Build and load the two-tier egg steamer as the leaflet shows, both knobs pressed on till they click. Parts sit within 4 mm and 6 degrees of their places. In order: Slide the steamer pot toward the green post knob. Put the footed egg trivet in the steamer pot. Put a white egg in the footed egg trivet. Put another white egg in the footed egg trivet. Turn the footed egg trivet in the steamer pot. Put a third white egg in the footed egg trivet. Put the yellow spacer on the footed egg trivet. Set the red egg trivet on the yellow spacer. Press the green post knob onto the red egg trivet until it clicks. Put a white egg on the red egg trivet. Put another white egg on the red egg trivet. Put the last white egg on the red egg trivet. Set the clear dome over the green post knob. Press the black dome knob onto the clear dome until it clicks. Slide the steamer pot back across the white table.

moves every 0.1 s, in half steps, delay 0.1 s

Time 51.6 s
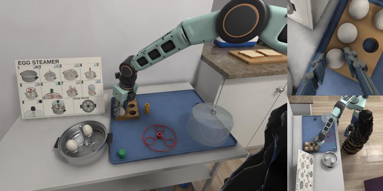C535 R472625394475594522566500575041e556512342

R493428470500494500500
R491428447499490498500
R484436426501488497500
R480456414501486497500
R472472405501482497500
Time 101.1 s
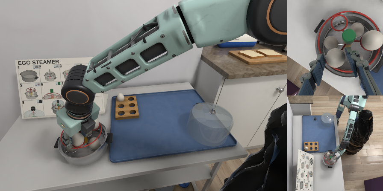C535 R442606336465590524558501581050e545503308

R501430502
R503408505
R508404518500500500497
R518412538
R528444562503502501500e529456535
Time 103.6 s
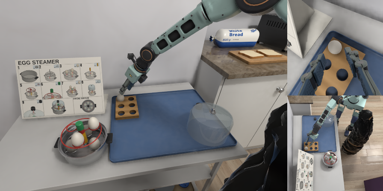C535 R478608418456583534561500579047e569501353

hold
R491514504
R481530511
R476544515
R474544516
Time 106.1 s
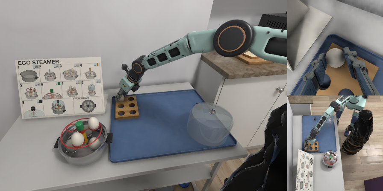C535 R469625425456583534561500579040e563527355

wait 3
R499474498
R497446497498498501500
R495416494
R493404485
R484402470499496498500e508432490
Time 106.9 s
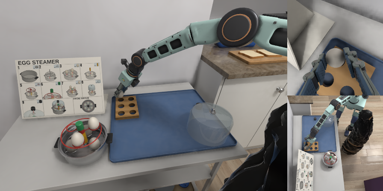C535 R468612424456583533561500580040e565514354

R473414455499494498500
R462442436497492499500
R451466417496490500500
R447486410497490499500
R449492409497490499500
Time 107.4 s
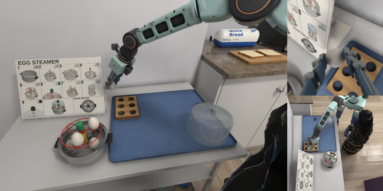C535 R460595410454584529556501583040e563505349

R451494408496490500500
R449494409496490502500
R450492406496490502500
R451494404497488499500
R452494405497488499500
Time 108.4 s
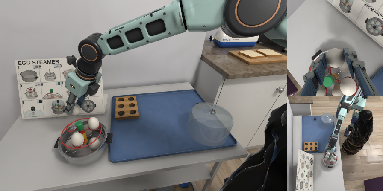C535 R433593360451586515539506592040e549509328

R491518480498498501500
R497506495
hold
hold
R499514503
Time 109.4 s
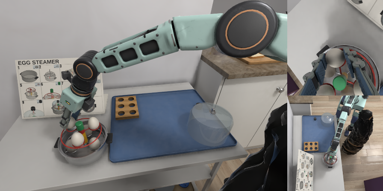C535 R430604354450586513537507593040e547517326

R502508499
hold
hold
hold
R500502500500500500510
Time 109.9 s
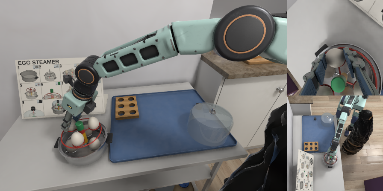C535 R430606354450586513537507593040e546518326

R500502500500500500509
hold
hold
R500484500
R500458500
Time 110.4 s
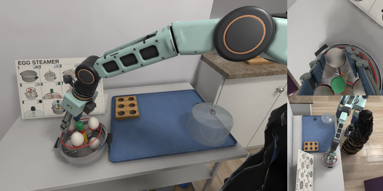C535 R430606354450586513537507593049e546518326

R507430501
R520410504
R543416507501498497481
R573438510501496497500e554390526
R596464513500496496500
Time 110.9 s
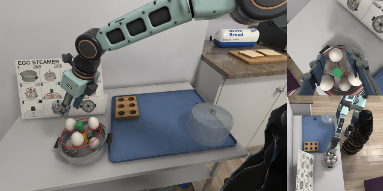C535 R437587355450586514536506593047e551501327

R606482515500496496500
R607496512500496496500
R610502513500496496500
R608504514500496496500
R608506514499494494500
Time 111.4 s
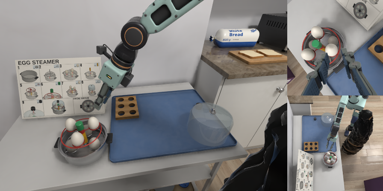C535 R466583358452587513533505594030e569476332

R607506512499494494500
R610504513500496496500
R609504512500496496500
R610506513500496496500
R605506513500496496500
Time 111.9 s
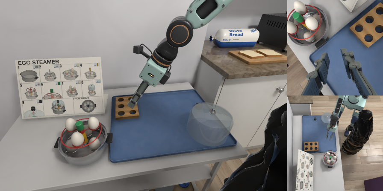C535 R495584362454588511529503596030e587463335

R605506513499496494500
R607506512499496494500
R609506512500496496500
R611506513500496496500
R609506512498496496500
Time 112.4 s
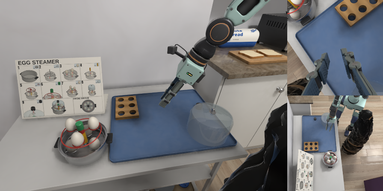C535 R525585365456589511526501597030e606456338

R609508512498494496500
R609508512500494496500
R609508512500496496500
R606510511500496496500
R609510512498496496500
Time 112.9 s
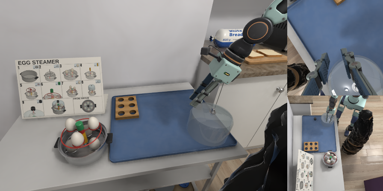C535 R554587367459591509521500598030e629453339

R609512512498496496500e595510500
R596514508500498496500e578510497
R573518506500498496500e555510499
R544516504e529508500
R520508504e509504500
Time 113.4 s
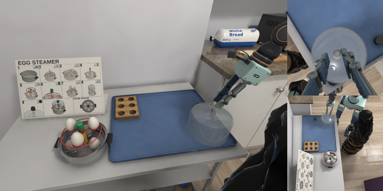C535 R578591369461592507518500598030e651455339

hold
hold
hold
R489518501
R479538503
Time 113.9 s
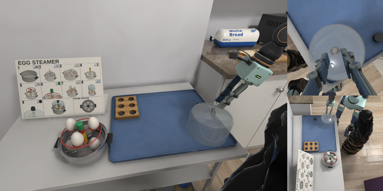C535 R579593369461592507518500598030e650456341

R478542504501500502500
R484534503
R492520502500500500500
hold
hold
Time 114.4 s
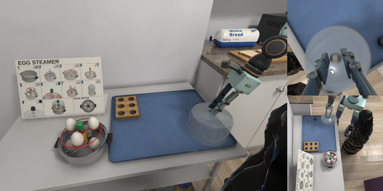C535 R575600370460592507518500598030e642459348

R501500497500500500470
R499500498
hold
hold
hold
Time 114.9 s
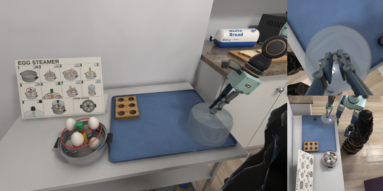C535 R575600370460592507518500598014e642459348

hold
hold
hold
hold
hold
R497472499
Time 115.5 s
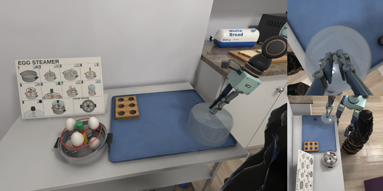C535 R575600370460592507518500598013e642459348

R489444494
R467424486
R442422478501502502500
R422428474
R411440470
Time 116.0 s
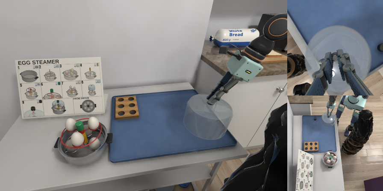C535 R566584366461592508519500598013e644453337

R405452471498502501500
R401456471
R398462470501502502500
R399466472
R395468473501502502500
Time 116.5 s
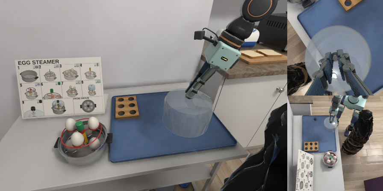C535 R540572358461592508521500598013e629448329

R394470476501502502500
R394472476501502502500
R395474478501502502500
R396476480
R392478481501502502500
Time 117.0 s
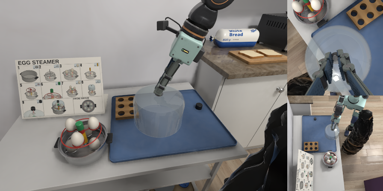C535 R511564352462592509523500597013e611450330

R393480483
R394480485500502504500e432536516
R393480488500502504500e430542515
R391482488e425548508
R392484490501502502500e422552503
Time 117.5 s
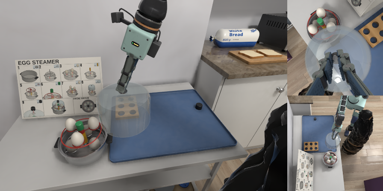C535 R482560348462592509525500597013e592460334

R391484493
R390488496502502504500
R395496498500502504500
R418506498500502504500
R443516500
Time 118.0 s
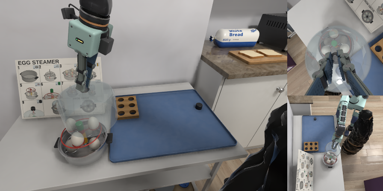C535 R453558347462592510526501596013e568478333

R471510500
R492502502
hold
hold
R480504505
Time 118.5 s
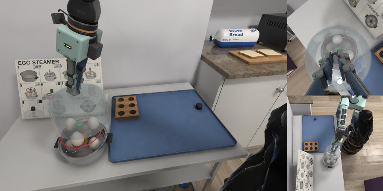C535 R448560347461591510527501596013e562485331

R462512509501500497500
R462534509
R474550505
R489558505
R496564502
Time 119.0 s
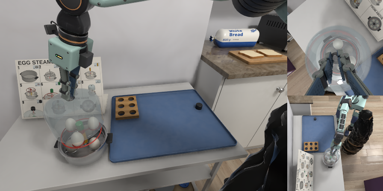C535 R441568349462592511527500596013e554496329

R500568500
R500564500
R500550500
R502536499
R502522499
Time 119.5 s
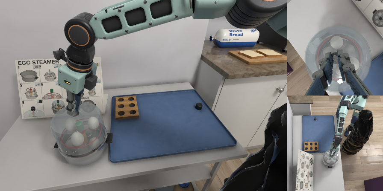C535 R440585349462592511527500596013e553502330

R500516500
R500508500
hold
hold
R500500500500500500513
hold
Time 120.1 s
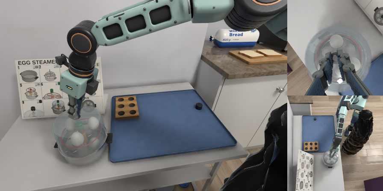C535 R441588349462592511527500596013e552503331

hold
hold
R502490499e505496506
R504468500
R522458510500502500530
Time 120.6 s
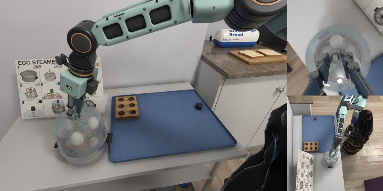C535 R441587349462592510527500596026e553503331

R550466523500506500500
R578484537500508500500
R594498541500508500500
R602510544500508500500
R602516544499508498500
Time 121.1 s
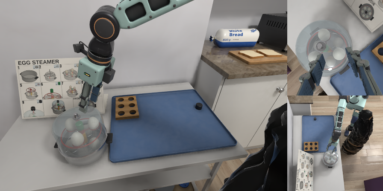C535 R456581355462591513532500595057e565486337

R599520543499508498500
R596522542499508498500e555460519
R598524541499510498500e552466518
R596524542499510498500
R598524541499508498500
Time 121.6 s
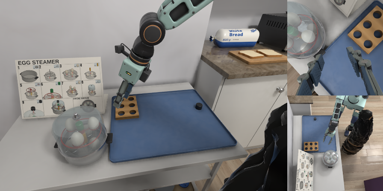C535 R483586367463591516539500592056e581472342

R600526544499508498500
R599528543501508497500
R596528542502508499500
R596528542500510500500
R599528543499510498500
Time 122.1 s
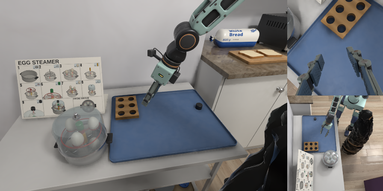C535 R509593378464591519546500589056e592465343

R596528542499508498500
R598528541499508498500
R602530544500510500500
R598530541500508500500
R595530540499508498500
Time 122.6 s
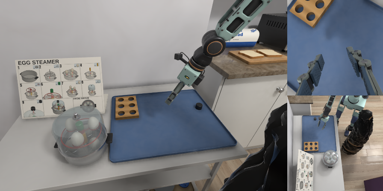C535 R539601390466591522555500584056e604464349

R596530542499508498500
R599532543502510499500
R598532541502510499500
R594532541500508500500
R598536541499508498500
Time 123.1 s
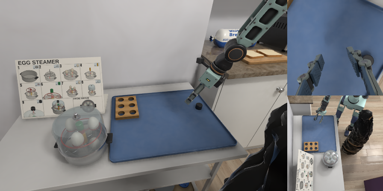C535 R562609400468591525560500580056e613466354

R585536536500508500500
R563534526500506500500
R536524516
R517510508
hold
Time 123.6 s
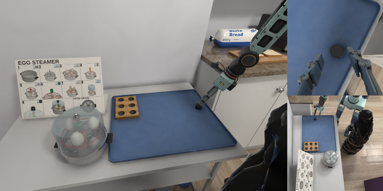C535 R582617408469591526565501576056e624472363

hold
hold
R490524507e467516509
R482546513e451536523
R480554514
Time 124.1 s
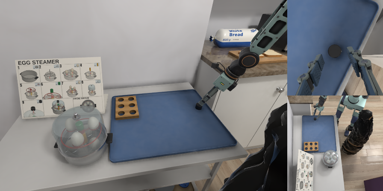C535 R582619409469591526565500576056e622473363

R486544513
R492524506
R496508502
hold
R500500500500500500468
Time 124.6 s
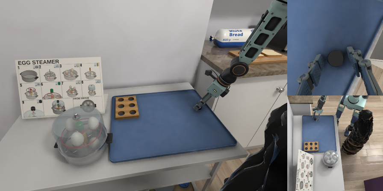C535 R578629411469591526565500576056e615481368

R500500500
hold
hold
hold
hold
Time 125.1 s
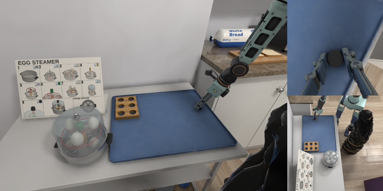C535 R578629411469591526565500576035e615481368

hold
hold
hold
hold
R497472497
R489444494
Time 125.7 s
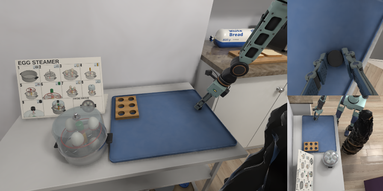C535 R578629411469591526565500576034e615481368

R466426483500498500500
R440428470500494500500
R423436461500492500500
R412446457498492501500
R407454455498492501500
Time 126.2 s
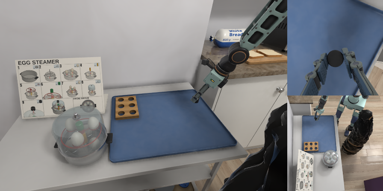C535 R567611405468591525562500578034e617469358

R407462457500492500500
R407466455500492500500
R404470454501492502500
R405472456501492502500
R402472455499492503500
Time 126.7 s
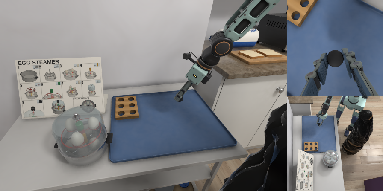C535 R542601393467591523556500583034e606464350

R402470455498490501500
R405470456500490500500
R405472456501492502500e466508487
R402472455501492502500
R403472457500492500500
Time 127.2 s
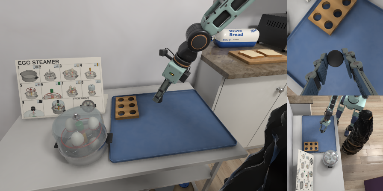C535 R515593381464591520550500587034e596465345

R403470457498492501500
R401470457501490502500
R401470457501490502500
R403472457501492502500
R400472456499492503500
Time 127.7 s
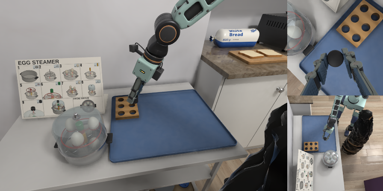C535 R489585370463591517542500591034e584470343

R401474457501492502500
R403474461501492502500e445546490
R399474458501492502500e441554487
R403476461501492502500
R398478459501490502500
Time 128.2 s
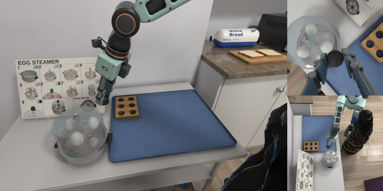C535 R462578359462592514535500594034e570482340

R401484462501492502500
R420494471501494502500
R444502479502496504500
R472502491500498504500
R490500498
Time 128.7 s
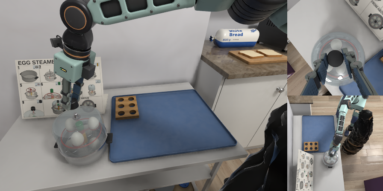C535 R439576350461592511529500596034e553501330

hold
hold
R509516500502500499500
R517532499
R514534498
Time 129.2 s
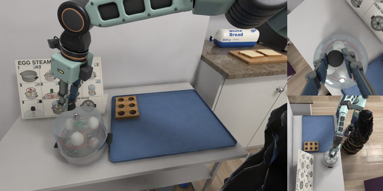C535 R439577349461591511529500596034e553501330

R506524499499500498500
R500520500
R500522500
R500520500
R500516500
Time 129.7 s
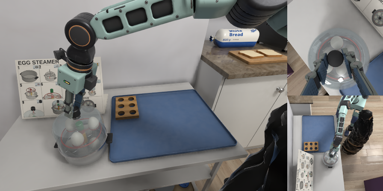C535 R440584349462592511528500596034e553502331

R500510500
hold
hold
R502516499
R502530499
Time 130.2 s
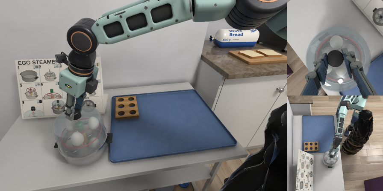C535 R440587349461591511529500596034e553503331

R504544498
R506554499
R506556499
R504552498
R502530499
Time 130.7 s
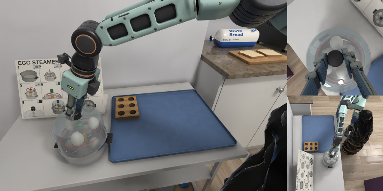C535 R441587349459590512529500596034e553502332

R500510500
R500496500
R500488500
R500486500
hold
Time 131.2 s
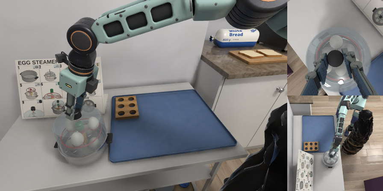C535 R441586349462592511528500596034e553502331

hold
hold
hold
R500504500
R502512499
R502512499
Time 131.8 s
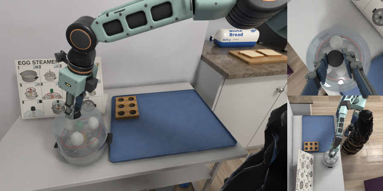C535 R440586349461592511528500596034e553502331

hold
hold
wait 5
R501504502501500497514
hold
R500502500
